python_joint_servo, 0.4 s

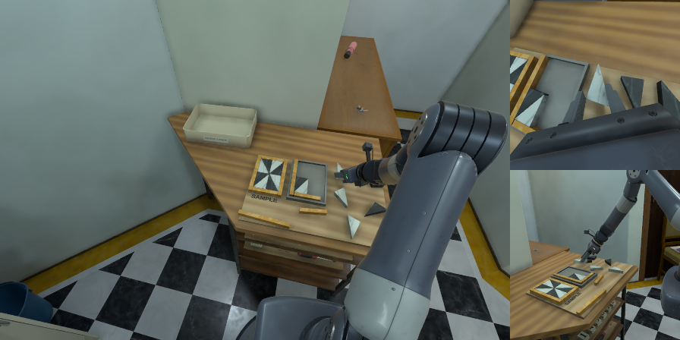R joints 18 55 85 -107 -29 -109, 641 -74 69, 57 31 -76, 48 -88 0, 39. Torso joints 528. Base. Camera 19 166 750, 65 11 -76, 16 -99 0
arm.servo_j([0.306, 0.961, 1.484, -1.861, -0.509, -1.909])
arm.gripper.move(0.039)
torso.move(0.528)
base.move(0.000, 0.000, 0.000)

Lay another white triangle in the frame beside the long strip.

arm.servo_j([0.183, 0.872, 1.557, -1.838, -0.438, -1.829])
arm.gripper.move(0.028)
